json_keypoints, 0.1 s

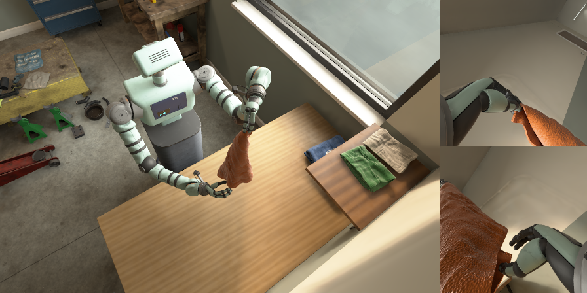R 587 56 326, 21 93 29, 80 -34 50, 38, tips 13 14 104, 18 64 105, 4 65 105. L 553 121 700, 59 -49 -64, -49 41 -77, 0, tips 13 -40 105, 18 -44 106, 2 -38 104. Base. Camera 864 -174 1342, -41 26 -88, 49 87 3
{"right": {"points": [561.3, -55.8, 290.9, 563.4, 65.9, 311.4, 609.9, 46.4, 340.2], "thumb": [12.7, 14.1, 104.3], "index": [17.8, 64.3, 105.4], "middle": [3.5, 65.1, 105.0]}, "left": {"points": [482.9, 180.4, 777.3, 548.4, 125.5, 692.5, 558.3, 117.3, 707.8], "thumb": [13.0, -39.7, 104.6], "index": [18.2, -44.5, 106.2], "middle": [2.3, -38.3, 103.9]}, "base": [0.0, 0.0, 0.000]}

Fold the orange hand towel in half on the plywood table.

{"right": {"points": [562.8, -47.5, 294.2, 565.0, 74.3, 314.7, 611.5, 54.8, 343.4], "thumb": [12.8, 13.6, 104.3], "index": [17.8, 63.9, 105.5], "middle": [3.5, 64.6, 104.6]}, "left": {"points": [482.9, 180.7, 777.4, 548.4, 125.7, 692.6, 558.3, 117.5, 707.9], "thumb": [16.6, -68.8, 89.7], "index": [15.6, -22.4, 95.2], "middle": [3.8, -32.6, 100.3]}, "base": [0.0, 0.1, 0.000]}
